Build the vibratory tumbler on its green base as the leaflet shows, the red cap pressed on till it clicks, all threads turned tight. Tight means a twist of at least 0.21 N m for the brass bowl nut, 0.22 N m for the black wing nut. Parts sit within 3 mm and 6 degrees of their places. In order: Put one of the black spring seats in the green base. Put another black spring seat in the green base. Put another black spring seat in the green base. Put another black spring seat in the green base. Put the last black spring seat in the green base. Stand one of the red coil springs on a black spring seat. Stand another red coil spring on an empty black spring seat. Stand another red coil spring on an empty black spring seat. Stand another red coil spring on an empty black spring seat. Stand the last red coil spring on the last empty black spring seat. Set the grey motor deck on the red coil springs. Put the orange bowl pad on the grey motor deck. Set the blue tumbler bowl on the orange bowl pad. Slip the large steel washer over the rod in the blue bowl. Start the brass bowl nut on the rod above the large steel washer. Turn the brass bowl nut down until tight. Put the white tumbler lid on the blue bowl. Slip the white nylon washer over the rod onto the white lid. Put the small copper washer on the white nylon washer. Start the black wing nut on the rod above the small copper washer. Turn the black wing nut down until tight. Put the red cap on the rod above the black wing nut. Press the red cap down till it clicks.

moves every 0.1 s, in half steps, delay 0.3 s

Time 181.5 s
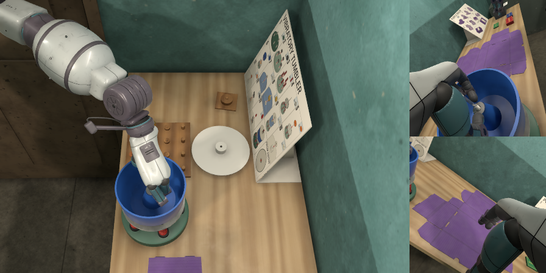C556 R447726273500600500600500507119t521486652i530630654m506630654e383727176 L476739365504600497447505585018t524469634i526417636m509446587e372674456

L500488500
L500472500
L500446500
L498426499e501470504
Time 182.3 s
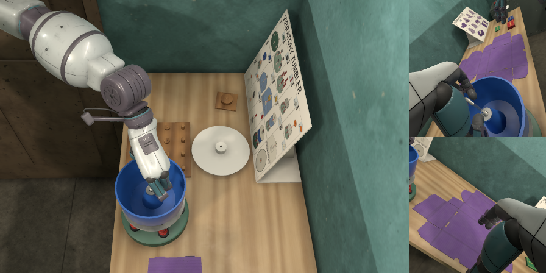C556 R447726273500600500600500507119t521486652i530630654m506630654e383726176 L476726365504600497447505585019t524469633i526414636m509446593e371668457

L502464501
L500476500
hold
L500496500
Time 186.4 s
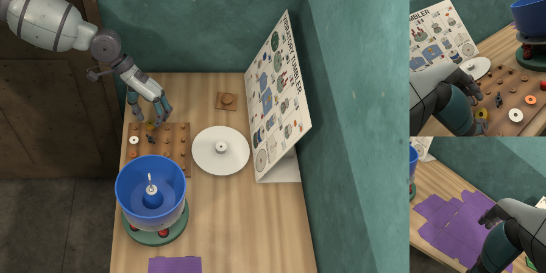C556 R447726273500600500600500507119t521486652i530630654m506630654e383727176 L466765439504598479405511530038t522471653i533413655m509413655e336672469

L500500500
L500502500
L500510500501498498500
L499516502501498496500
L499518502
L500516500
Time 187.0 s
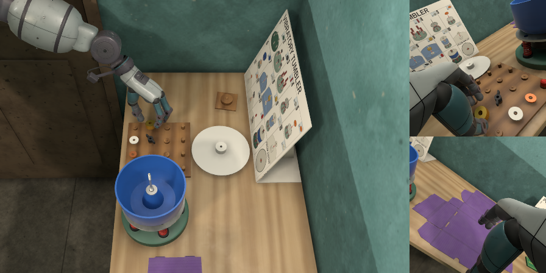C556 R447726273500600500600500507119t521486652i530630654m506630654e383727176 L466766439505598480405511530038t522471653i533413655m509413655e336672469

hold
L500504500
hold
hold
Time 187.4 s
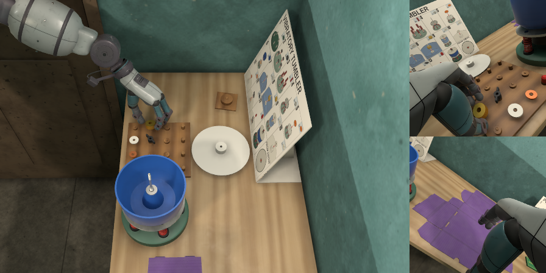C556 R447726273500600500600500507119t521486652i530630654m506630654e383727176 L466769439506598480405512530038t522471653i533413655m509413655e337673469

Lt500498500i500502500m500502500
Lt500495500i500505500m500505500
Li500505500m500505500
Lt500495500i500505500m500505500
Lt500496500i500505500m500505500
Lt500496500i500505500m500505500
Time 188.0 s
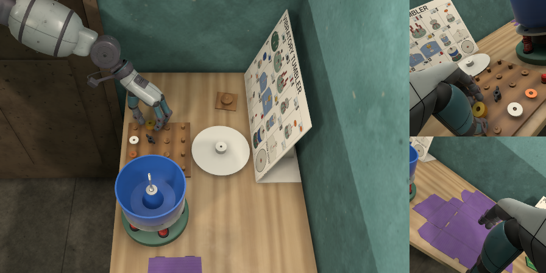C556 R447726273500600500600500507119t521486652i530630654m506630654e384727176 L466769439506598480405512530032t522468653i533416655m509416655e337673469

Lt500501500i500500499m500505500
Li500499500m500506500
Lt500494499i500504499m500502499
Lt501486497i499508499m500503498
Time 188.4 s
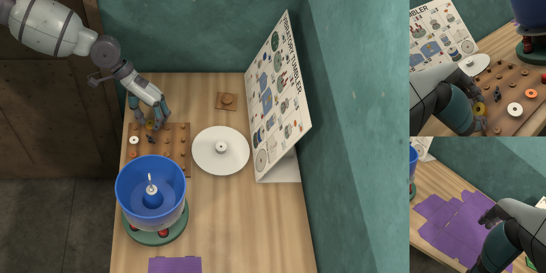C556 R447726273500600500600500507119t521486652i530630654m506630654e383727176 L466769439506598480405512530024t522465654i534420655m509422655e337673469

Li499507499
L500496500t501487497i499507498m500504498
L500490500t501487497i499508498m500505498
L500478500
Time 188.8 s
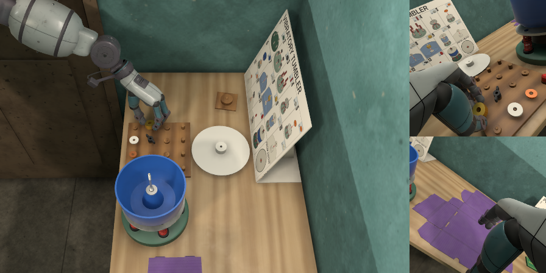C556 R447726273500600500600500507119t521486652i530630654m506630654e383727176 L466769439506598480405512530022t521464653i534420655m509423655e337673469

L501466496
L501452482502502501500m499505498e494474505
L503442461t502486496i498509497m499506497
L507432437504504501500t502484495m499507497
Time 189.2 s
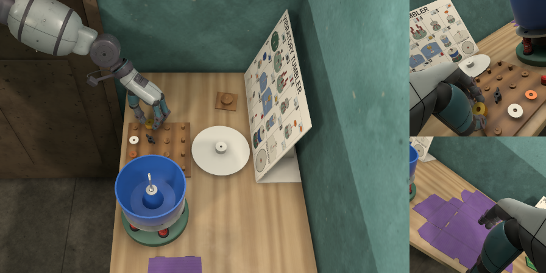C556 R447726273500600500600500507119t521486652i530630654m506630654e384727176 L466766439506598480405512530022t521464653i534420655m509423654e336672469

L508430419508506502500t503482495i498510497
L510428413508506502500
L510428413506506502500i499511497
L510428413506506502500
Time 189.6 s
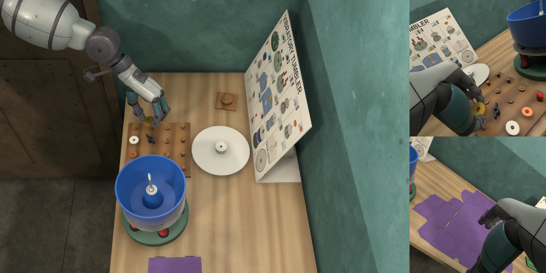C556 R447726273500600500600500507119t521486652i530630654m506630654e383727176 L467754429505598483406511532021t521463653i534420655m509424654e336667470

L510426413506506502500
L509428415508506502500e538488493
L510430413508508502500e545484491
L510430411508508502500e548492487
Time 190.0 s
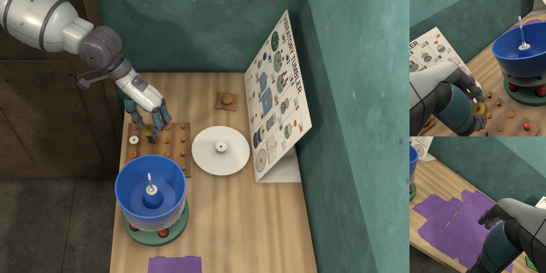C556 R447726273500600500600500507119t521486652i530630654m506630654e383727176 L469738411504599488407508536021t521463653i534420655m509424654e341665469

L509434409506506502500e553496483
L509440409506506500500e558494480
L509444411508506500500e563492478
L510448419508506502500e561492477
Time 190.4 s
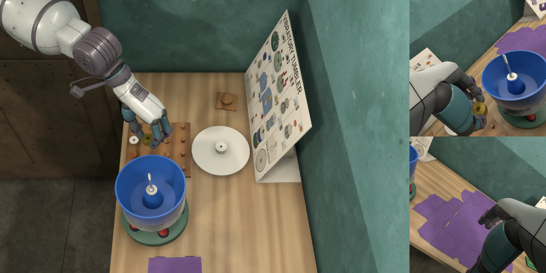C556 R447725273500600500600500507119t521486652i530630654m506630654e383726176 L471723393502600493409505541021t521463653i534420655m509424654e351663466

L510456428506506502500e558494476
L506474439504504501500e546494481
L504488451504504499500
L502502467
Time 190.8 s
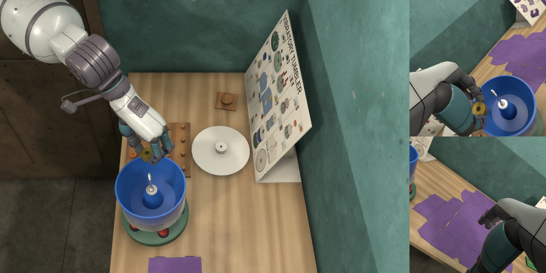C556 R447726273500600500600500507119t521486652i530630654m506630654e383726176 L473712375501600499411501545021t521463653i534420655m509424654e364661461

L501510482
hold
L500504500
hold
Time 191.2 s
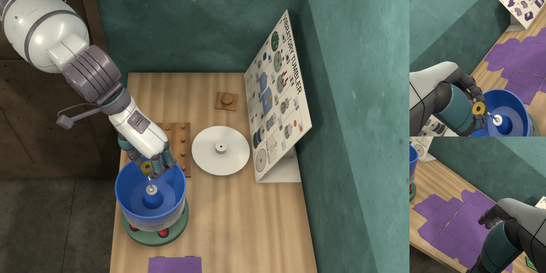C556 R447726273500600500600500507119t521486652i530630654m506630654e384727176 L474710365501600501412500547021t521463653i534420655m509424654e370662459

hold
L499504502
L501508502
L501514502
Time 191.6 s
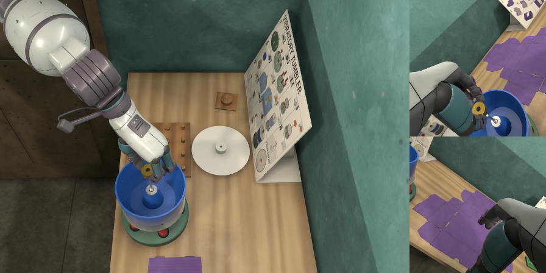C556 R447726273500600500600500507119t521486652i530630654m506630654e384727176 L474711365501600501412501547021t521463653i534420655m509424654e370662459

L500520500
L498532499
L500542500t503483495i497512496m500506498
L500550500
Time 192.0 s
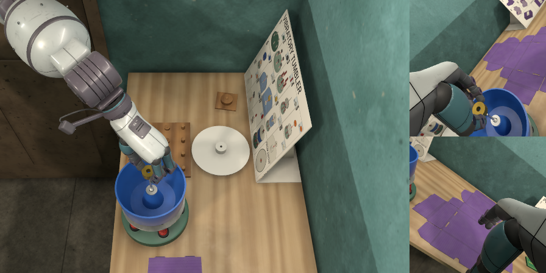C556 R447726273500600500600500507119t521486652i530630654m506630654e383727176 L474714366501600501412501547021t521463653i534420655m509424654e369663459

L500550500
L500538500
L500526500e503502497
hold
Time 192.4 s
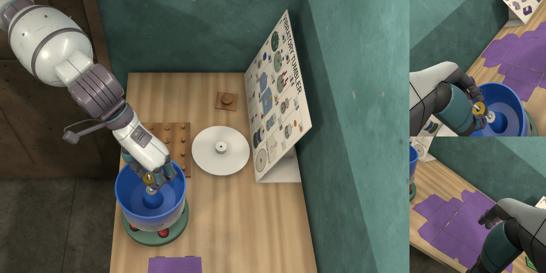C556 R447726273500600500600500507119t521486652i530630654m506630654e383727176 L474724366501600501412501547021t521463653i533420655m509424654e369667458

L501502498
hold
hold
L499502502
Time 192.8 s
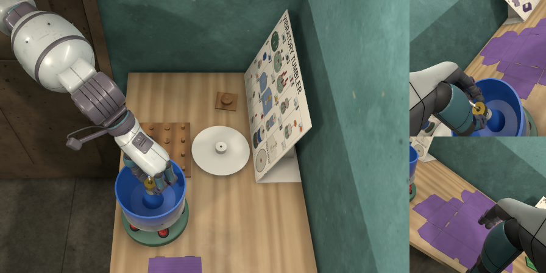C556 R447726273500600500600500507119t521486652i530630654m506630654e383727176 L475728365501600501412501547021t522463653i533420655m509424654e369667458

L499506502
L500512500
L500514500
L500514500
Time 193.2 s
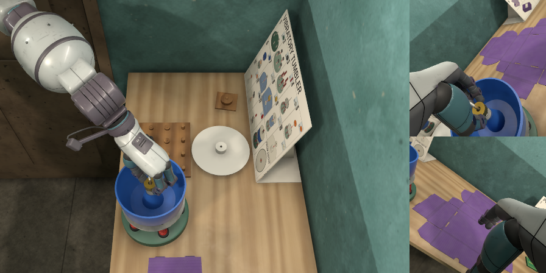C556 R447726273500600500600500507119t521486652i530630654m506630654e383727176 L474728366501600501412501547021t522463653i533420655m509424654e369668458

L500514500
hold
hold
hold
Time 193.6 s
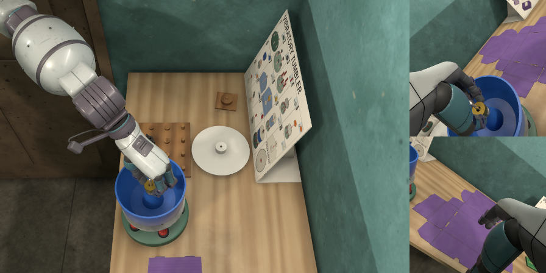C556 R447726273500600500600500507119t521486652i530630654m506630654e383727176 L474731366501600501412501547021t522463653i533420655m509424654e369669458

L500500500501526498500
L500500500499552498500
L500500500497564497500
L500500500494564498500
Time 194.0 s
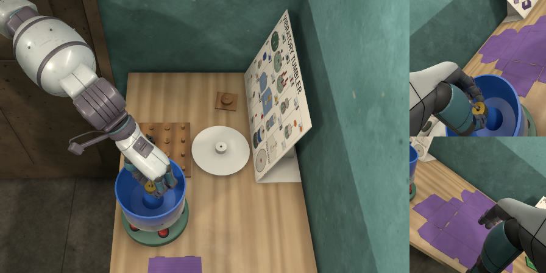C556 R447726273500600500600500507119t521486652i530630654m506630654e383727176 L474732366501600501415501553021t522463653i533420655m509424654e369669458

L500500500494564498500
L502500499496570499500
L502500499500580500500
L502500499499586502500
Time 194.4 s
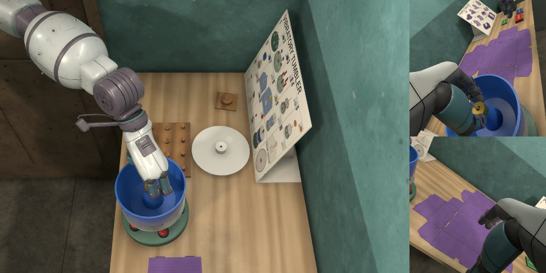C556 R447726273500600500600500507119t521486652i530630654m506630654e383727176 L475732366503600498449503586020t522462653i533419655m509424654e371670457

L503500497499596502500
L501502496499604502500e591512427
L501502496502606501500t501485496i499514496
L501502496504606501500e591494415
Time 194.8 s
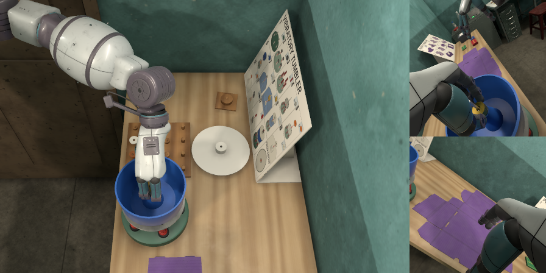C556 R447726273500600500600500507119t521486652i530630654m506630654e383727176 L475732365502600496509504599020t522462653i533419655m509424654e384676447

L501502498504606501500
L499502498504608501500e577474419
L499502498506608502500e572434428
L499502498506602502500e564400436
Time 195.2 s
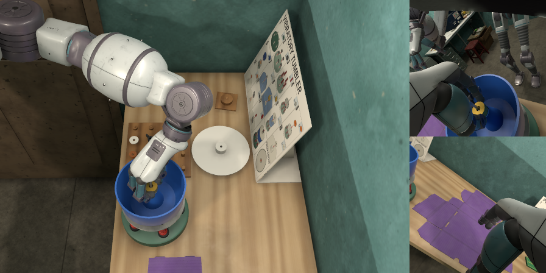C556 R447726273500600500600500507119t521486652i530630654m506630654e383726176 L475732365500600495577504564020t522462653i535420655m509424654e401676431

L498502499506584502500e547398448
L498502501504562501500e533418460
L499502502504534501500
hold
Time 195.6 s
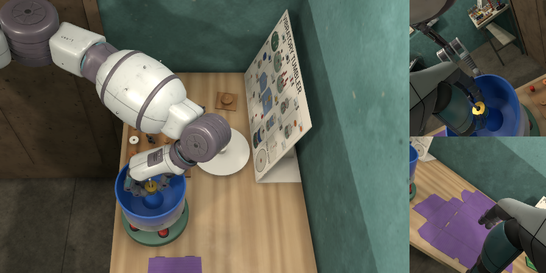C556 R447726273500600500600500507119t521486652i530630654m506630654e383726176 L475732364497600497600503497020t522463653i535420655m509424654e414659419

hold
hold
Lt501489498i498508498m500503499
Lt500498500i500502500m500501500
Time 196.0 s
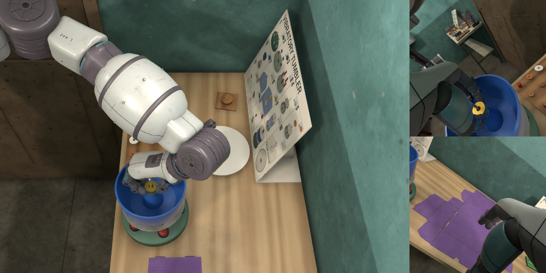C556 R447726273500600500600500507119t521486652i530630654m506630654e384727176 L474732364496600498598504483020t522463653i535420655m509424654e416654416

Lt500501500i500499500m500499500
hold
Lt501500500i500499500m500499500
Lt501500500i500499500m500499500
Lt501503500i500496500m500496500
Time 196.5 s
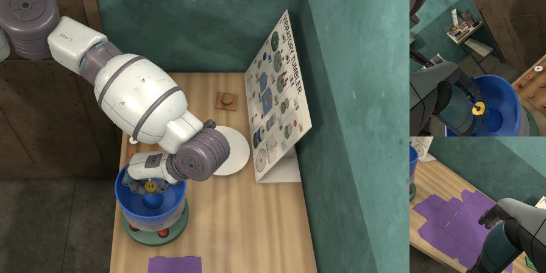C556 R447726273500600500600500507119t521486652i530630654m506630654e383727176 L474732364496600499598504483023t521465653i535419655m509423654e416654416

Lt500507500i500494500m500490500
Lt500507500i499495500m500490500
Lt500504500i499498500m500494500
Lt500499500m500499500
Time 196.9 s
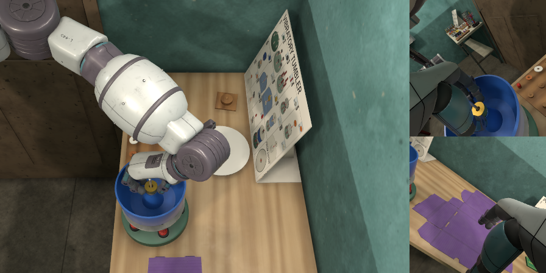C556 R447726273500600500600500507119t521486652i530630654m506630654e384727176 L474733364496600499598504483031t522468653i535415655m509418654e416654416

Lt500499500
L500500500500492500500t500499500
L500500500500468500500
L500502500501440498500e484508526
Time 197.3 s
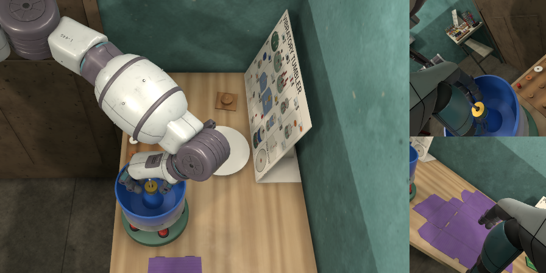C556 R447726273500600500600500507119t521486652i530630654m506630654e384727176 L474733364496600499598504483038t522471653i534413655m509413654e416654416

L501500502501414498500
L501498502498396499500e453510563
L501500502498388499500
L501498502498388499500e428504585
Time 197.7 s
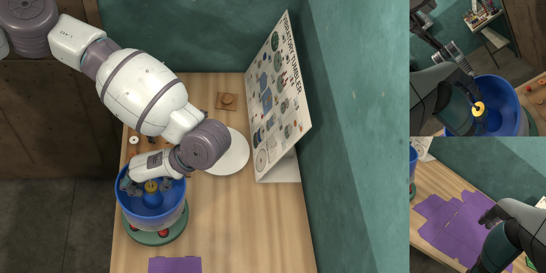C556 R447726273500600500600500507119t521486652i530630654m506630654e384727176 L475733364497600499597503522037t522471653i534413655m509413654e412656421

L499500504496388499500
L499498504497388497500e407492593
L497498503497390497500
L498496501495396496500e411478571
